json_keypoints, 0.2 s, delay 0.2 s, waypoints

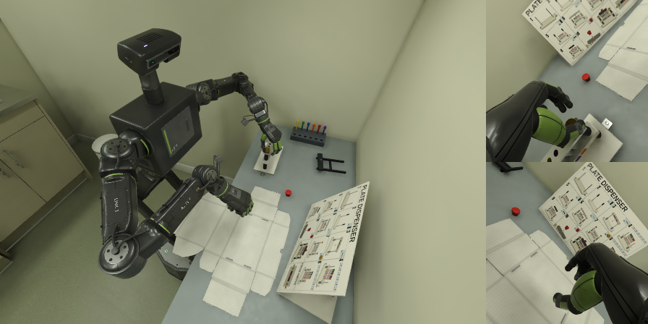R 412 -107 173, 0 0 -100, 94 33 0, 28, tips 15 17 124, 15 76 125, 6 43 74, -10 40 66, -21 39 59. L 383 266 152, 0 0 -100, -97 25 0, 30, tips 31 -29 123, 24 -73 125, 7 -73 125, -10 -40 66, -22 -39 60. Base. Camera 616 -514 897, -30 63 -72, 90 44 1
{"right": {"points": [412.3, -107.0, 292.8, 389.8, -114.7, 172.8, 434.7, -98.7, 172.8], "thumb": [15.2, 17.1, 124.4], "index": [14.8, 76.2, 125.3], "middle": [6.2, 43.3, 73.9], "ring": [-9.7, 39.9, 65.8], "little": [-21.2, 38.6, 59.4]}, "left": {"points": [382.6, 266.2, 272.1, 359.0, 271.7, 151.9, 407.0, 259.5, 152.2], "thumb": [30.7, -28.7, 122.9], "index": [23.7, -73.2, 125.2], "middle": [6.7, -73.1, 124.9], "ring": [-10.2, -39.9, 66.4], "little": [-21.7, -38.9, 59.7]}, "base": [0.0, 0.0, 0.000]}

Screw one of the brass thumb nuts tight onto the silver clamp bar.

{"right": {"points": [413.4, -104.0, 292.8, 390.4, -112.1, 172.8, 435.9, -95.9, 172.7], "thumb": [15.0, 16.3, 124.4], "index": [15.5, 76.4, 125.3], "middle": [6.2, 43.4, 73.1], "ring": [-9.8, 40.8, 65.3], "little": [-20.6, 38.6, 57.9]}, "left": {"points": [407.7, 268.1, 267.0, 377.8, 275.7, 146.4, 442.0, 259.7, 147.7], "thumb": [16.3, -11.9, 124.9], "index": [23.7, -73.3, 125.2], "middle": [6.6, -73.2, 124.9], "ring": [-10.3, -39.8, 66.3], "little": [-21.5, -38.8, 59.7]}, "base": [-0.3, 0.1, 0.001]}
